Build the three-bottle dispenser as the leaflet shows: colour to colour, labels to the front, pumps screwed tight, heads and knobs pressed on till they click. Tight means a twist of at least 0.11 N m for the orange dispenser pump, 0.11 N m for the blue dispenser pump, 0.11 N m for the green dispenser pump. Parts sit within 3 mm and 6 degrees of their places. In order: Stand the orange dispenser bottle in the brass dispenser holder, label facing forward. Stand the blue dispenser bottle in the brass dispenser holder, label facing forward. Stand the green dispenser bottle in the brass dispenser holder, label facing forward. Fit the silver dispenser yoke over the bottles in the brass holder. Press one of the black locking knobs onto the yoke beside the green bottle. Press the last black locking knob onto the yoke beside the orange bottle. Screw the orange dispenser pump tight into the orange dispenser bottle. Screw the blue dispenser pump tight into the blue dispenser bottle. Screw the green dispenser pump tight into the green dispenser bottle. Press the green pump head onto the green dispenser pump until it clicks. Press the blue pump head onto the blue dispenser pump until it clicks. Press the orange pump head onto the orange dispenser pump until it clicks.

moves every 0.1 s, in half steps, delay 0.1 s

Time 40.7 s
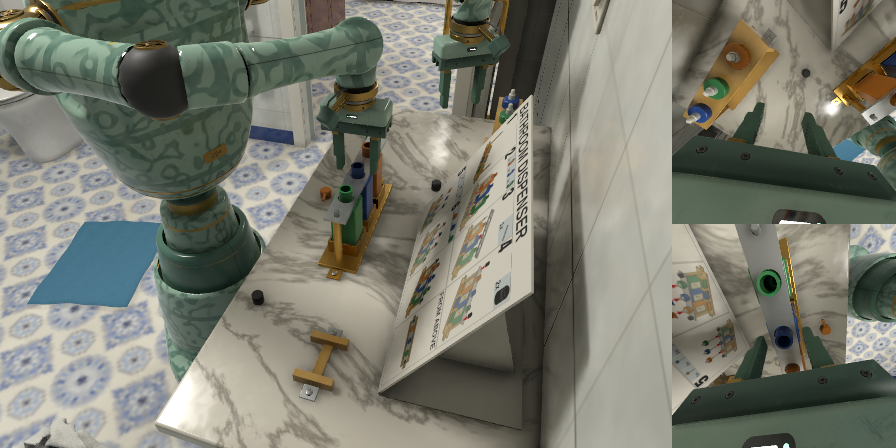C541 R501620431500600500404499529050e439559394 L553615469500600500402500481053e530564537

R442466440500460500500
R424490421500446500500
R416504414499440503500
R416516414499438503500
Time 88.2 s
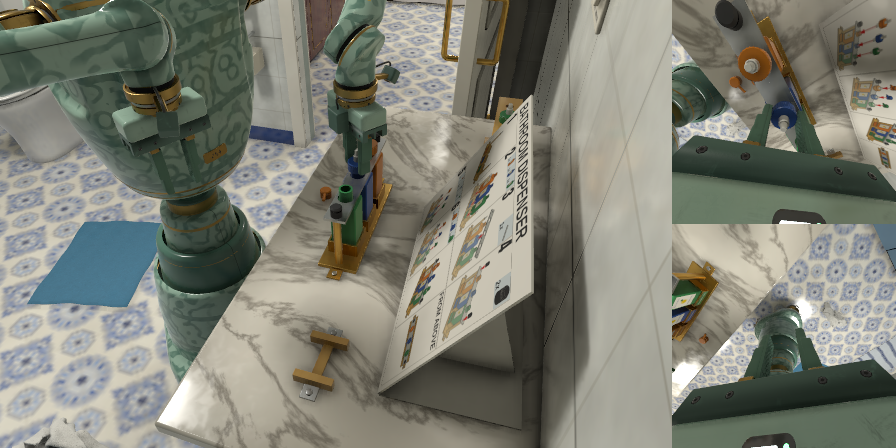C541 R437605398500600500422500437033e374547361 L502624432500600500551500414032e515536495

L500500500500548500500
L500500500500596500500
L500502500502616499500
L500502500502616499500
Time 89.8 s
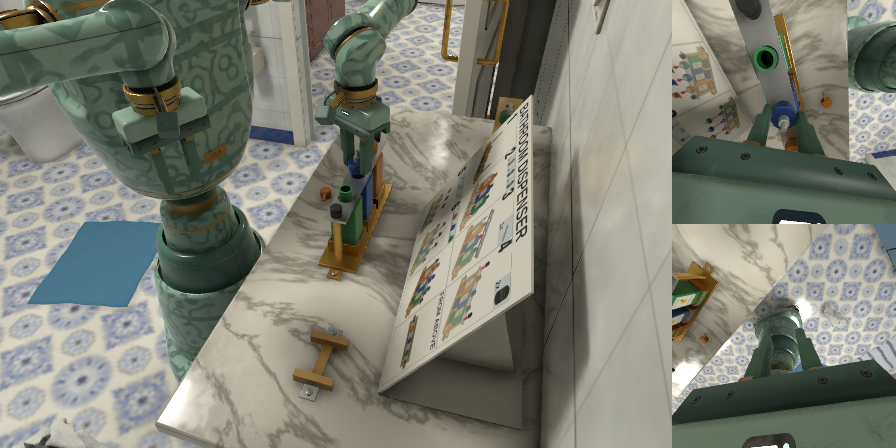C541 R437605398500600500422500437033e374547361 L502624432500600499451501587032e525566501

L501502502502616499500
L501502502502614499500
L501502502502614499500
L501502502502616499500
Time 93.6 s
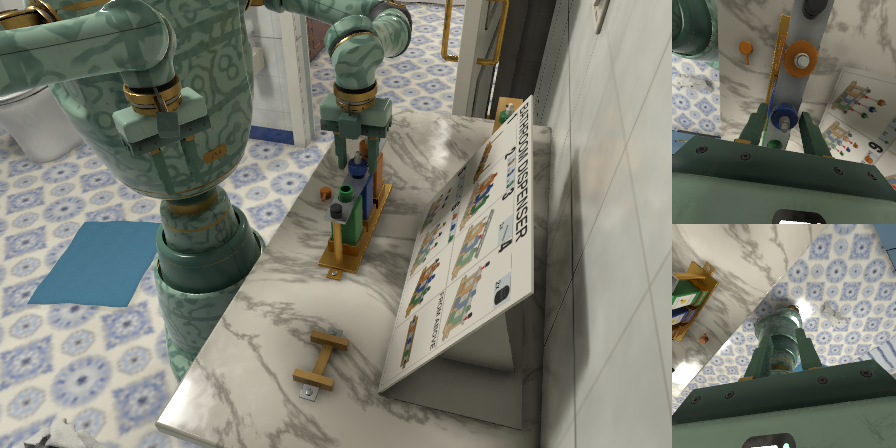C541 R437605398500600500422500437033e374547361 L502625432500600500600500499044e523584500

L499498503498384501500
L501498502500384500500
L500498500500384500500
L499498498498384501500e503472503
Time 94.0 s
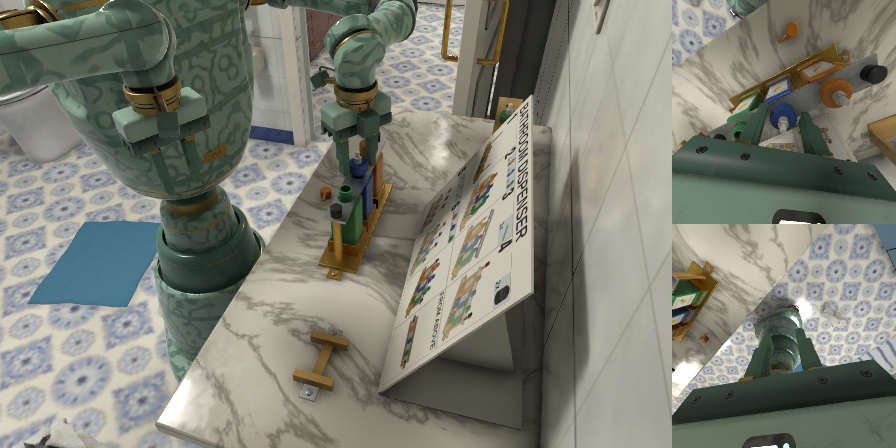C541 R437605398500600500422500437033e374547361 L502625432499600500573500569044e524575501

L500498500497386499500
L498498501500384500500
L498500501500384500500
L500498500498384501500
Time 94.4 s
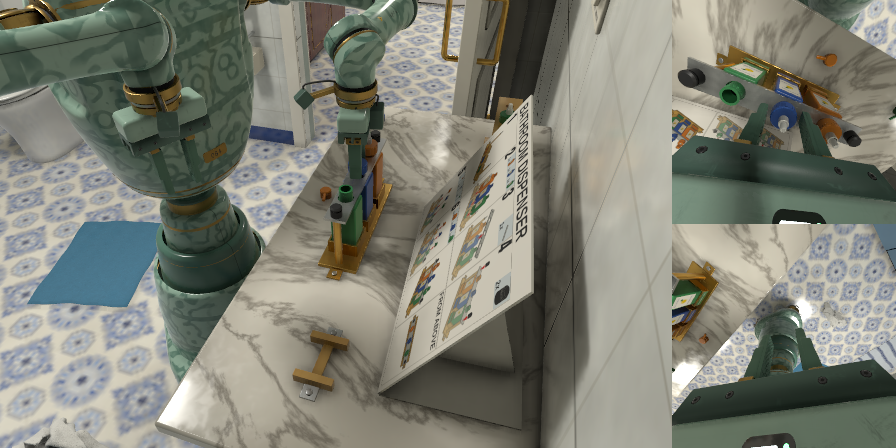C541 R437605398500600500422500437033e374547361 L502625432500600500484500599044e525568501

L500498500498384501500
L499498503498384501500
L498498501500384500500
L500498500500384500500
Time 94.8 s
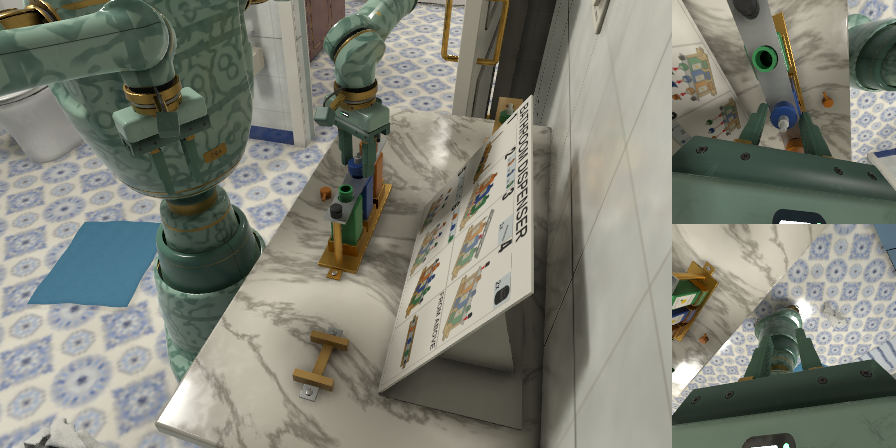C541 R437605398500600500422500437033e375547361 L502625432500600499420501560044e524561501

L500498500498384501500
L498498501498384501500
L498498501498384501500
L500498500500382500500
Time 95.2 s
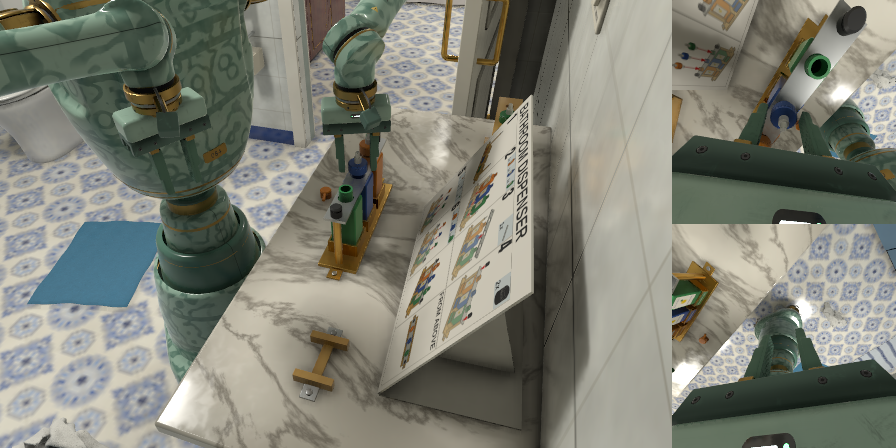C541 R437605398500600500422500437033e375547361 L502625432500600500402500478044e523553500

L500498500500382500500
L500498500498384501500
L501498502498384501500
L499498503498384501500
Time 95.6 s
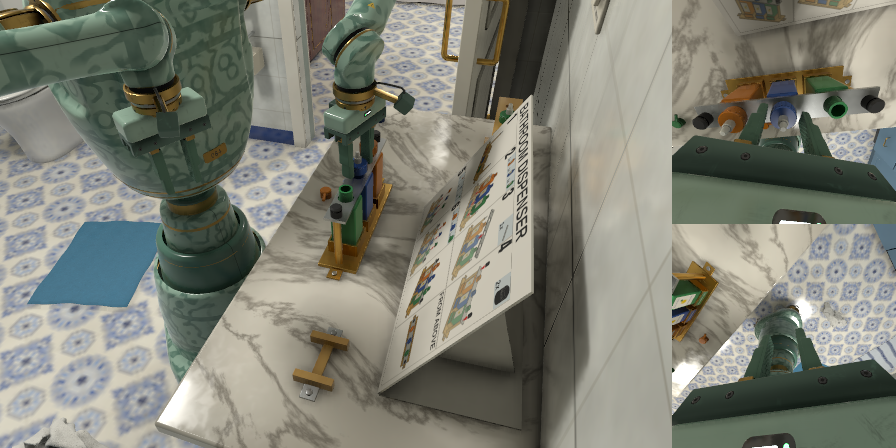C541 R437605398500600500422500437033e375547361 L502625432501600500455500411044e520545498

L498498501498394501500
L498498501500438500500
L498500501500480500500
hold
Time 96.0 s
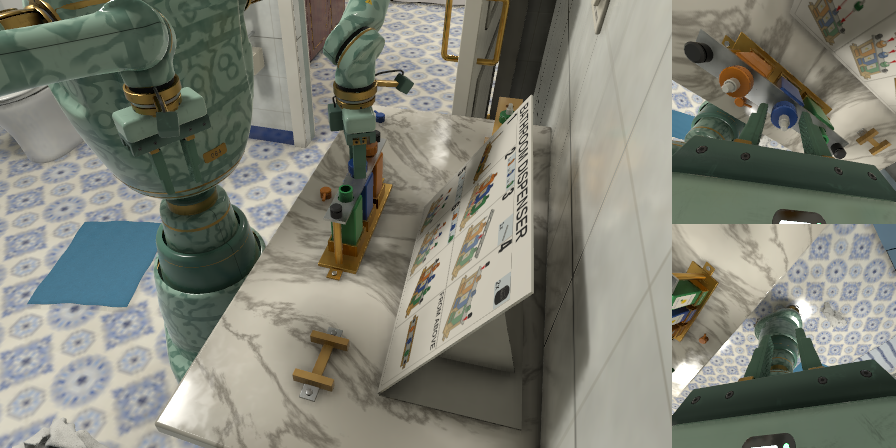C541 R437605398500600500422500437033e374547361 L502625432500600500514500401044e517540496

L501500502
hold
hold
L498498501500500500460
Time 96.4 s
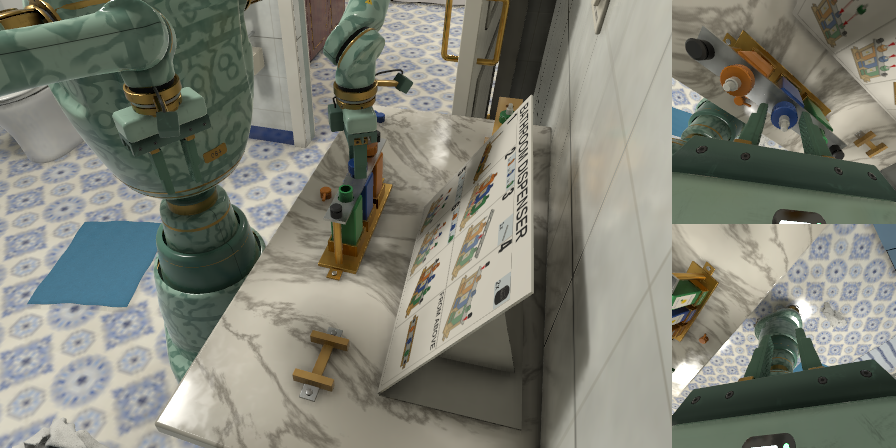C541 R437605398500600500422500437033e374547361 L502625432500600500514500401044e518540497

L498498501500500500460
L500498500500500500460
L500500500500500500490
L500500500500512500490
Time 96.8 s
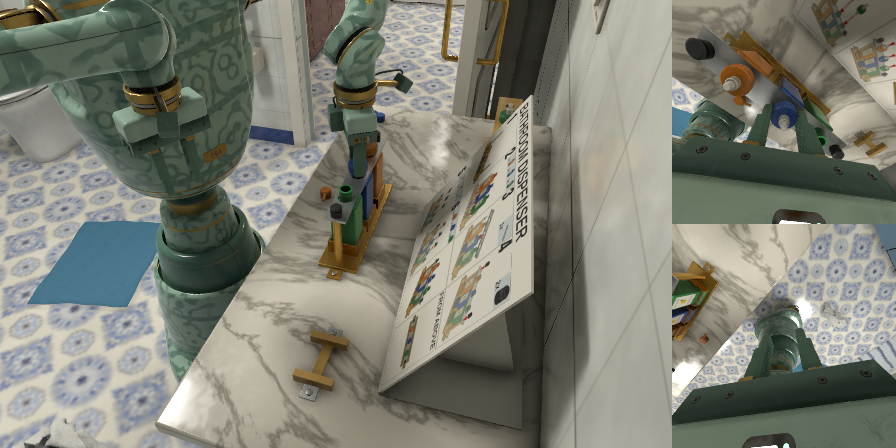C541 R437605398500600500422500437033e374547361 L502625432500600500514500401033e518540496

L498500501500554500490
L500500500500596500500
L501500502502614499500
L501500502502616499500
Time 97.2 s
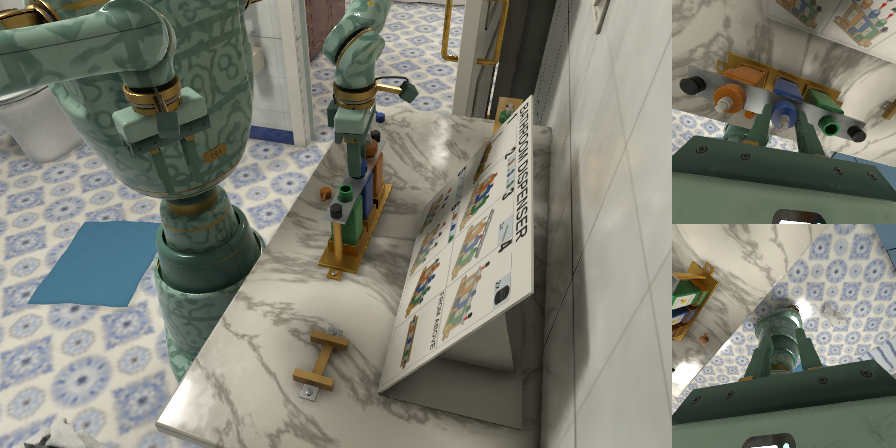C541 R437605398500600500422500437033e374547361 L502625432500600500456500410033e520546498

L500500500500618500500
L500500500500616500500
L501500502501616497500
L498500501501618497500
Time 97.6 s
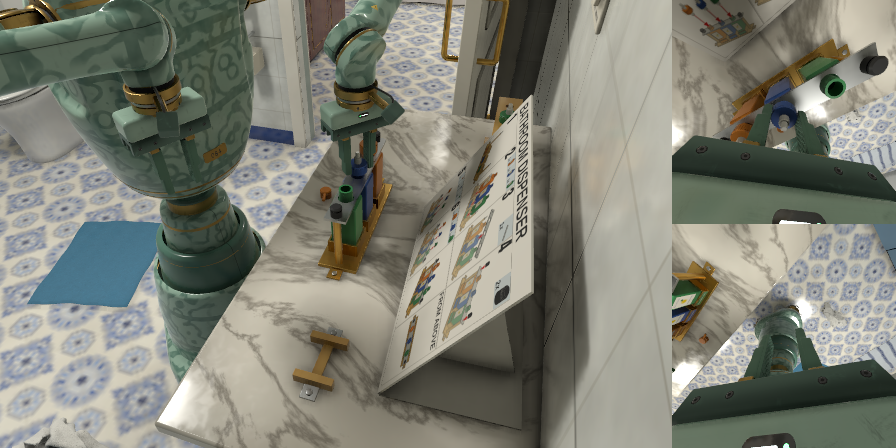C541 R437605398500600500422500437033e374547361 L502625432500600500403500477033e523555500

L498500501502618499500
L501500502502618499500
L501500502502618499500
L498500501502618499500
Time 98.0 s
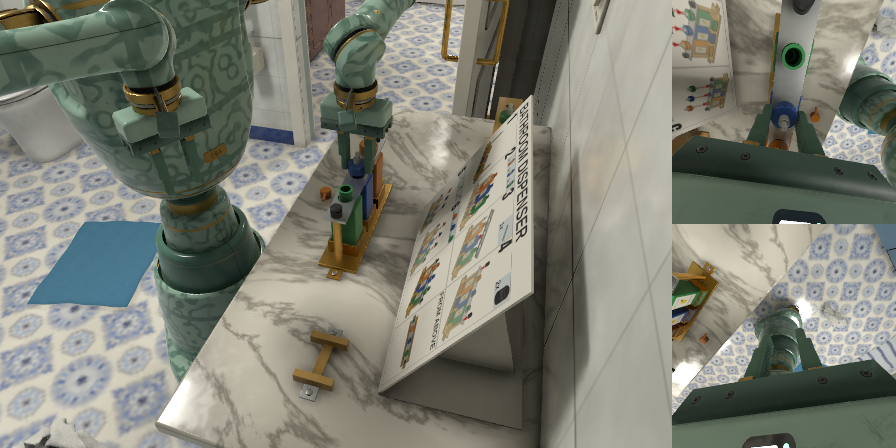C541 R437605398500600500422500437033e374547361 L502625432500600500420500560033e525563501

L498500501502618499500
L501502502500618500500
L501502502500618500500
L499500503502618499500
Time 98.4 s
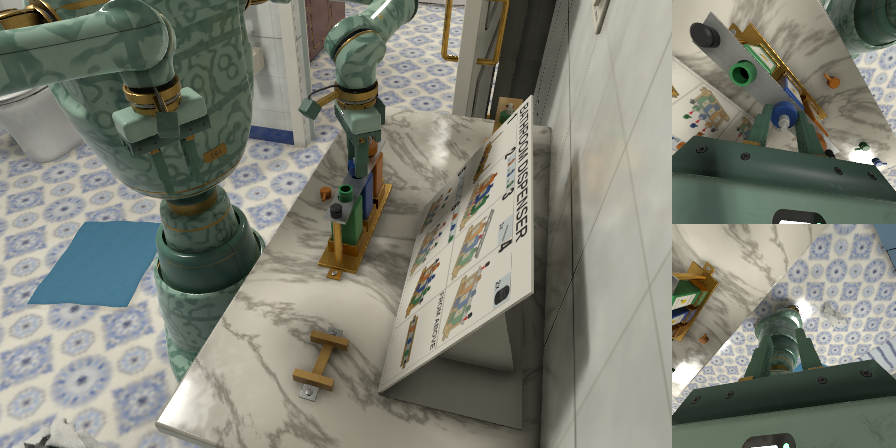C541 R437605398500600500422500437033e374547361 L502625432499600499496501600033e525570501

L499500503502616499500
L499502503502618499500
L499502503502618499500
L499502503502616499500
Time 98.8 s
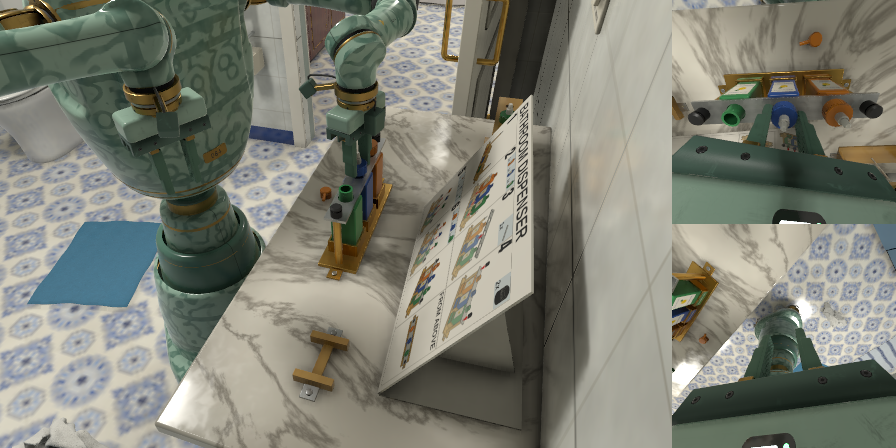C541 R437605398500600500422500437033e374547361 L502625432499600500574501567033e524577501

L499502503502618499500e491540495
L499502503502620499500
L501502502502618499500
L501502502502618499500
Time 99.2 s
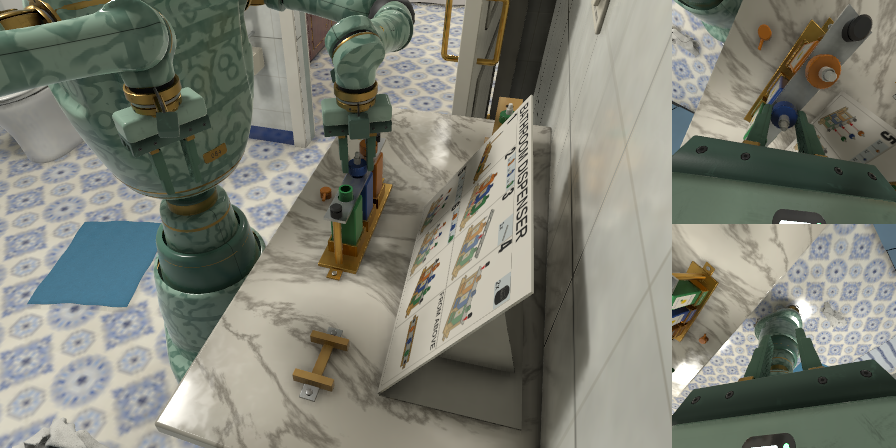C541 R437605398500600500422500437033e374547361 L502625432499600500599501486033e522585500

L501502502502618499500
L498502501502612499500e484536492
L498502501502586499500
L499502503502562499500
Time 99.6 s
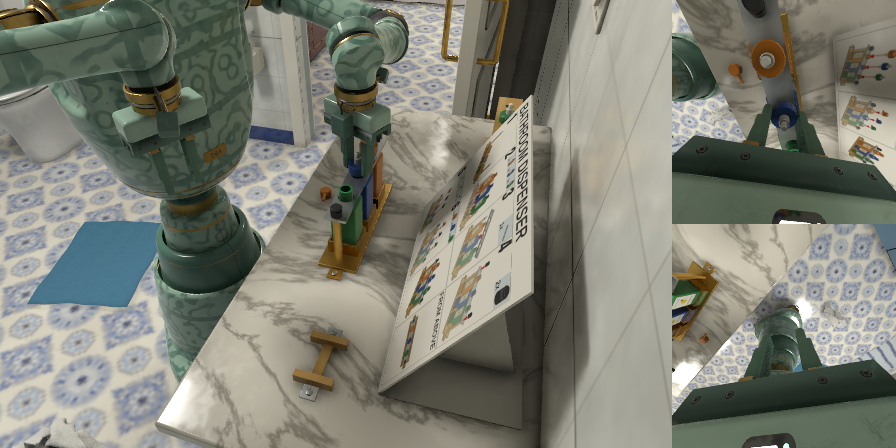C541 R437605398500600500422500437033e374547361 L502625432500600500555500417033e519592499

L501502502502552499500
L501502502502546499500
L501502502502530499500
hold
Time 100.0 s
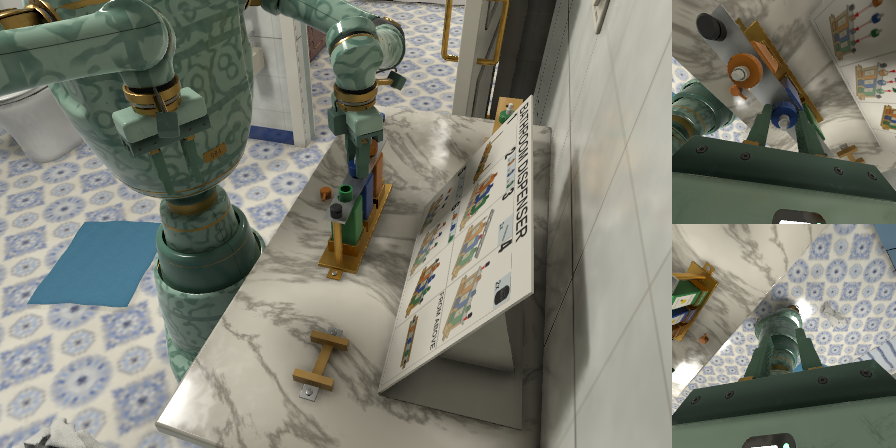C541 R437605398500600500422500437033e374547361 L502625432500600500532500405033e518594498

hold
L500500500500500500500
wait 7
L500500500500500500511
hold
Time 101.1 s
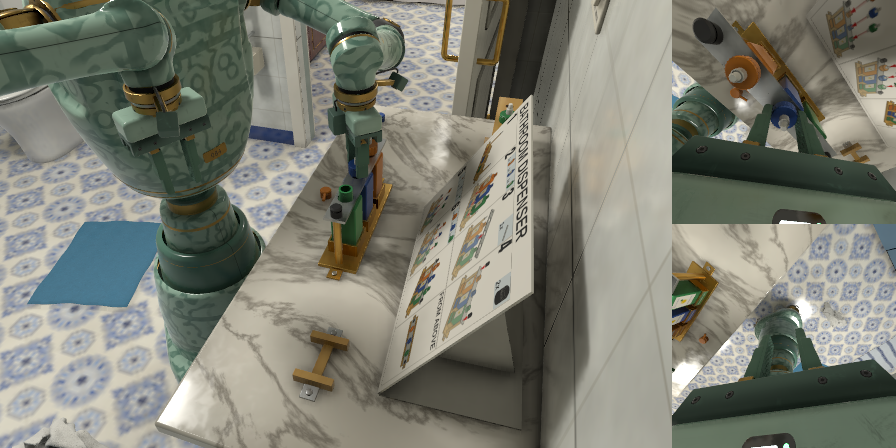C541 R437605398500600500422500437033e374547361 L502625432500600500531500405033e518594498

hold
hold
L498498501
L499480503
L500454504
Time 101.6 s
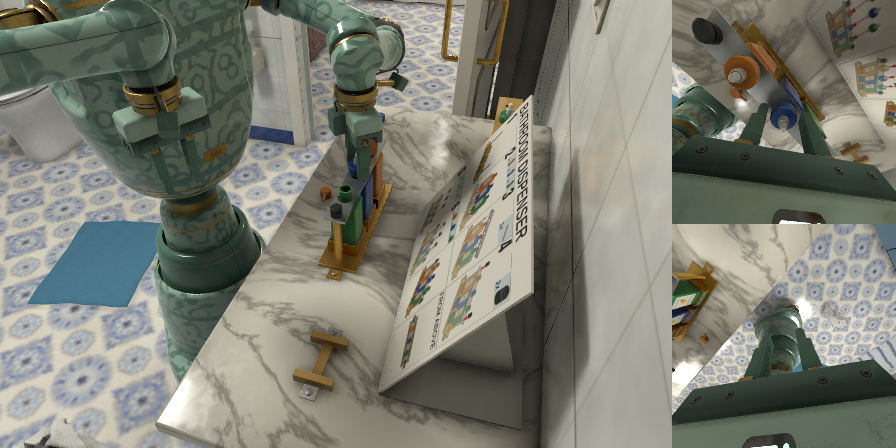C541 R437605398500600500422500437033e374547361 L502625432500600500531501405044e518593498

L516434513500482500500
L540426524500458500500
L563436537500428500500
L575456545500406500500
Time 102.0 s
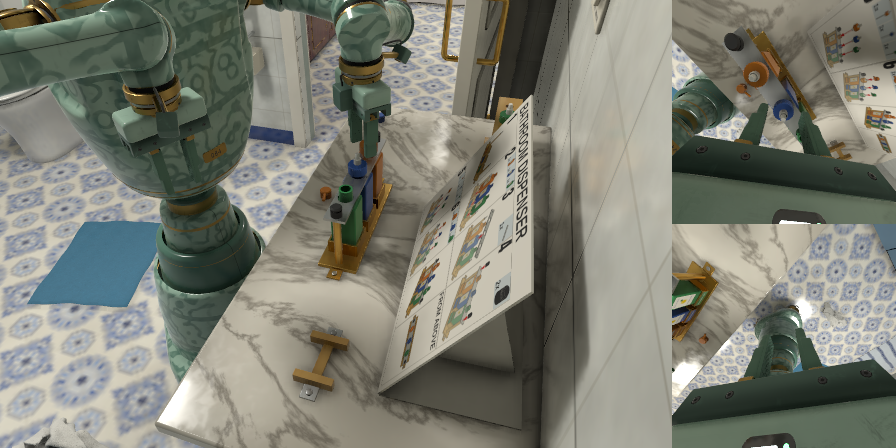C541 R437605398500600500422500437033e374547361 L510610437500600501559500419044e525578503

L581472549498394501500
L584480550498392501500e518468564
L586486551500390500500
L586490551500390500500
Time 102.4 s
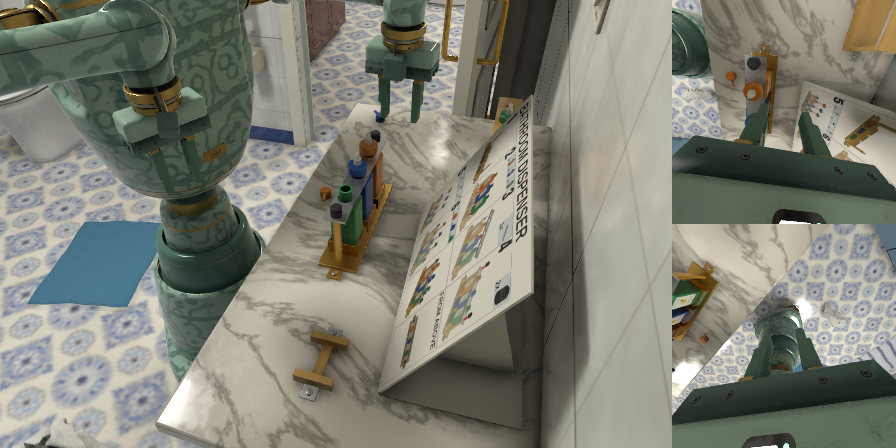C541 R437605398500600500422500437033e374547361 L526606446499600500597501476044e529569517

L588492550499390498500
L586494551499392498500
L586496551500392500500
L586496551500392500500
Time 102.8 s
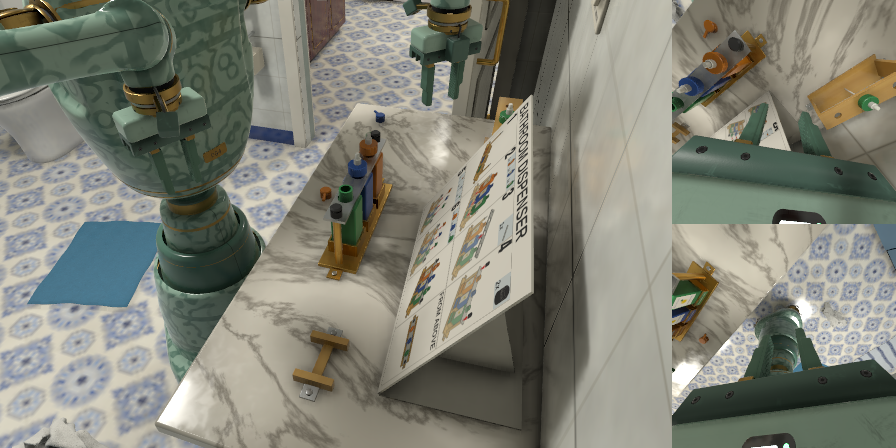C541 R437605398500600500422500437033e374547361 L545605456499600500583501556044e530564526

L586500551499392498500
L586502551499392498500
L586508551499392498500
L585514549502392499500
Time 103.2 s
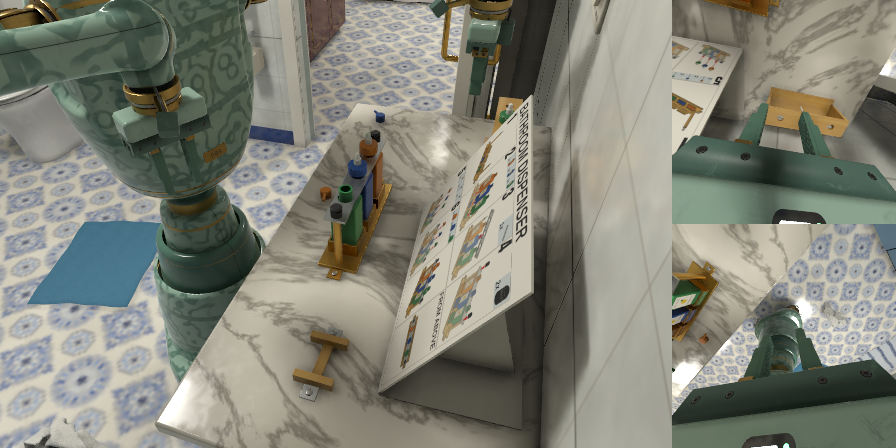C541 R437605398500600500422500437033e374547361 L566606468499600499506501600044e530561530

L577526544502410499500
L563540537501438497500
L538540523501466497500
L515530509499488498500
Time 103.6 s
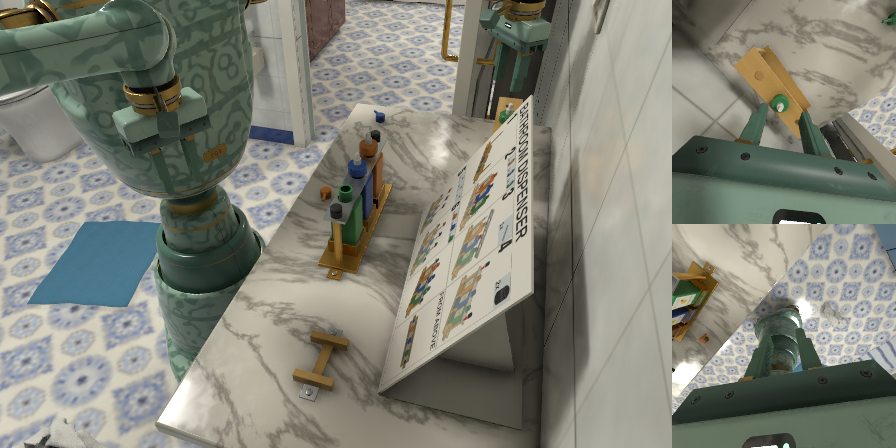C541 R437605398500600500422500437033e374547361 L579612476499600500458500591044e530563528

L502516499
hold
hold
hold
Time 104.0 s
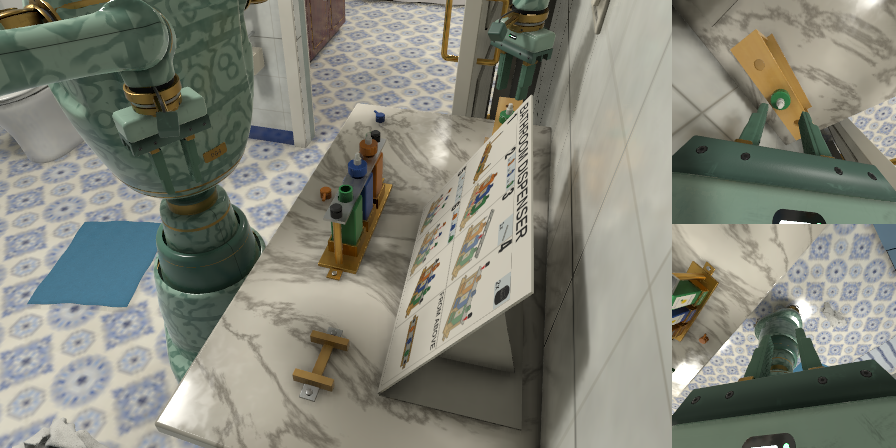C541 R437605398500600500422500437033e374547361 L580615476500600500456500590044e530565528

hold
L503514497500500500506
L503532492
L503550492
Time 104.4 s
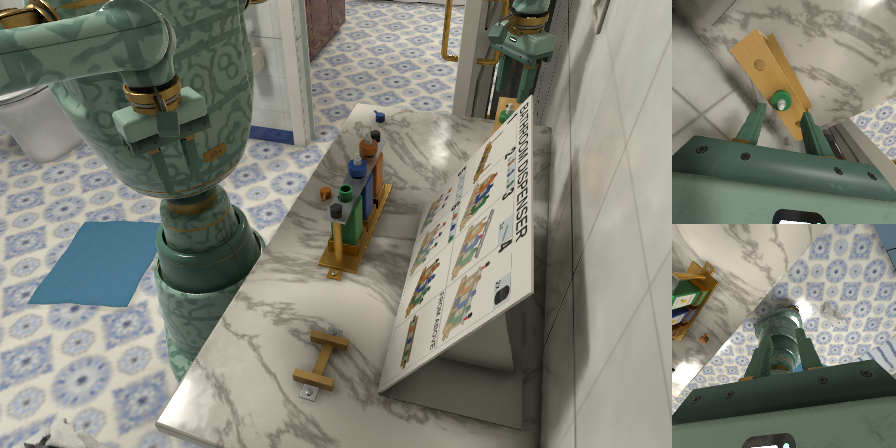C541 R437605398500600500422500437033e374547361 L581620475500600500456500590050e530566527

L501558497
L498546501
L498528501
L500512500
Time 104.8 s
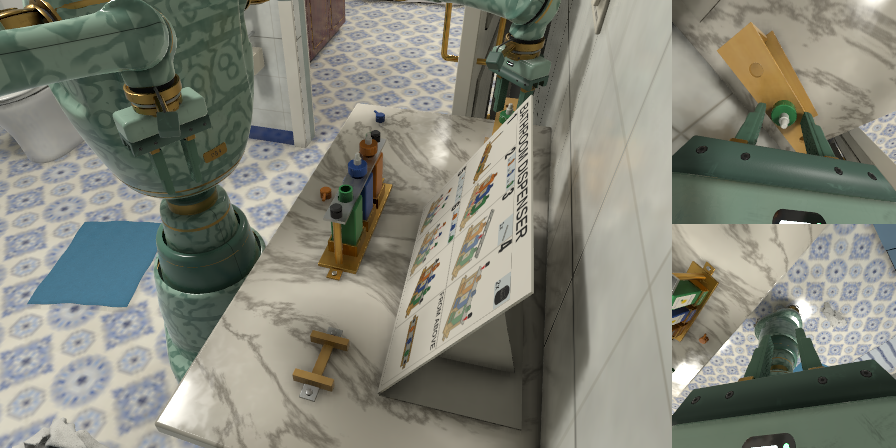C541 R437605398500600500422500437033e374547361 L581628475500600500456500590050e530571526

hold
hold
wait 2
L498498501500500500460
L498498501500500500460
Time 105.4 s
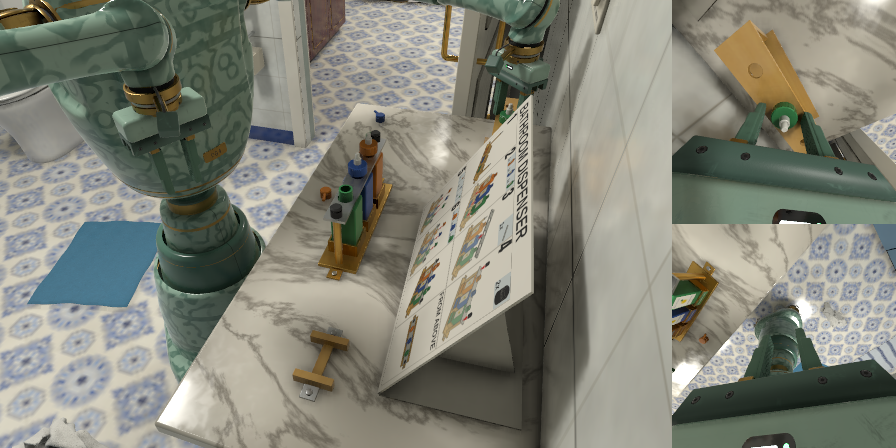C541 R437605398500600500422500437033e374547361 L581629475500600500456500590048e530571526

L498498501500500500460
L500500500500500500490
L500484500500500500490
L498456501500500500490
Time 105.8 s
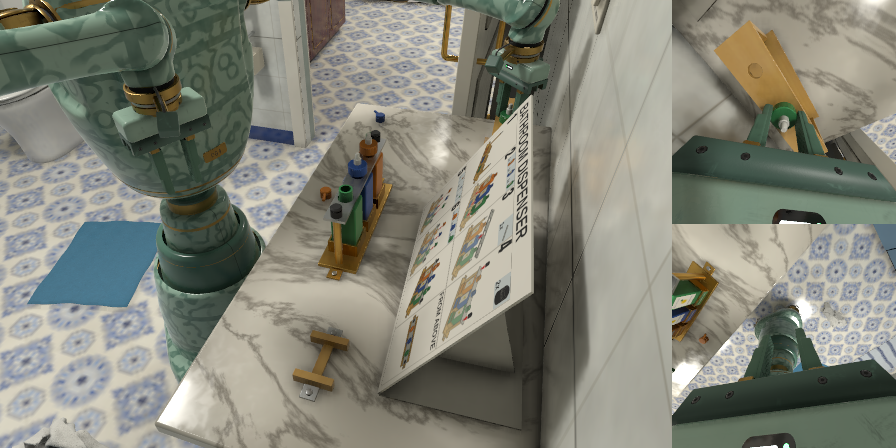C541 R437605398500600500422500437033e374547361 L581626475500600500456500590032e530571526

L499422503
L498392501e500444494
L498376501e496434486
L497374499e494434476
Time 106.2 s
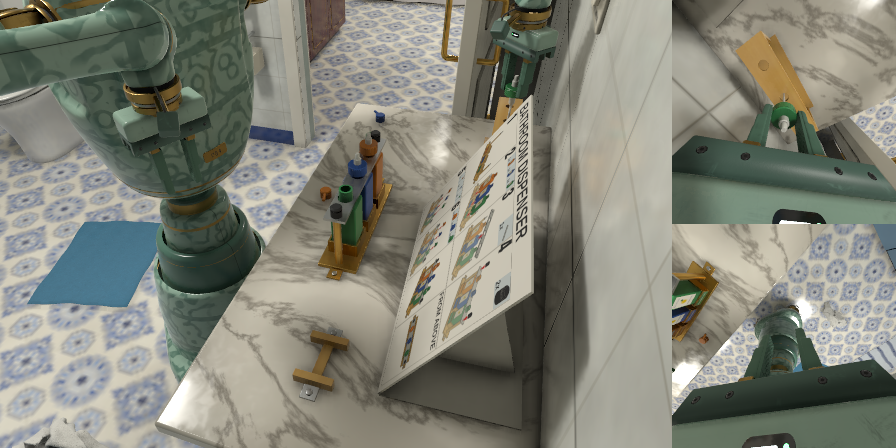C541 R437605398500600500422500437033e374547361 L581607475500600499456500590032e530560526

L480392489500484500500
L452414468500458500500
L429438449500430500500
L414460440500404500500
